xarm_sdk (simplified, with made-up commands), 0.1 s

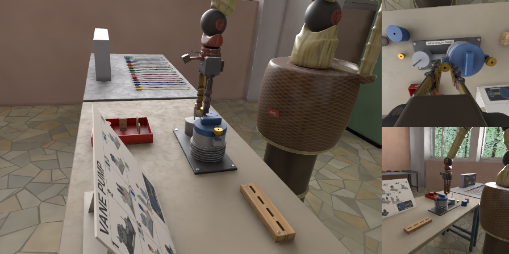R 517 -58 170, 1 0 -100, 32 95 0, 24. Base. Camera 1084 655 515, -53 -73 -43, -83 56 7
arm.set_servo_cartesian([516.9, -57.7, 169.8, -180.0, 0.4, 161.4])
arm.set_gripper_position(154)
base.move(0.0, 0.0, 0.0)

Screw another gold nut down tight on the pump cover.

arm.set_servo_cartesian([517.5, -58.6, 168.4, -180.0, 0.4, 161.4])
arm.set_gripper_position(3)
base.move(0.0, -0.2, 0.0)
